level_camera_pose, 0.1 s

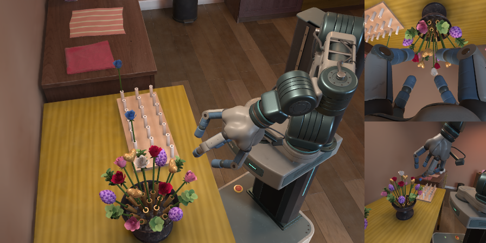R 68 688 588, -62 77 11, -62 -40 -68, 62, tips 0 -40 157, 40 0 157, 0 40 158, -41 0 158. Base. Camera 1847, 0 71 70, 100 0 0
R517672397438577511438460432062t500500500i500500500m500500500r500500500 B500500500

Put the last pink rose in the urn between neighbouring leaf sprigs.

done
